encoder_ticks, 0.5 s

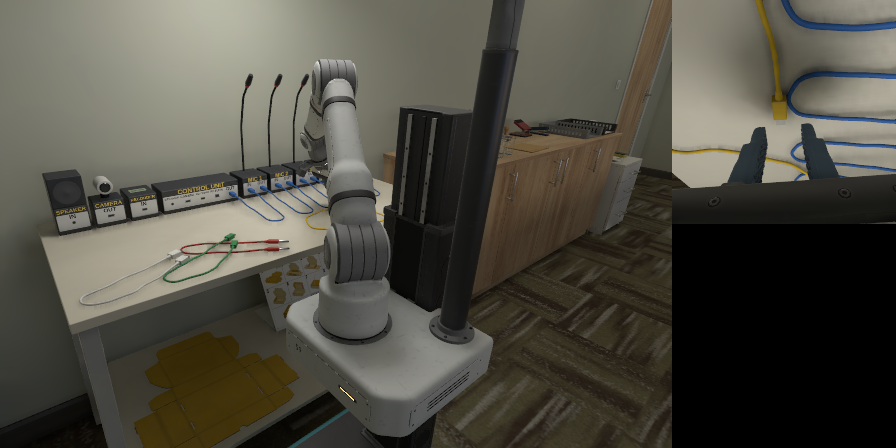R joints 119 38 88 -31 46 82, -322 -527 859, -43 0 -90, 0 -100 0, 32. Torso joints 385. Base. Camera 544 503 1301, -60 -70 -38, -77 64 3
3398,2482,3046,1691,2568,2978,32,385,0,0,2048

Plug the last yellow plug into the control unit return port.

3405,2494,3052,1686,2559,3010,28,385,0,0,2048
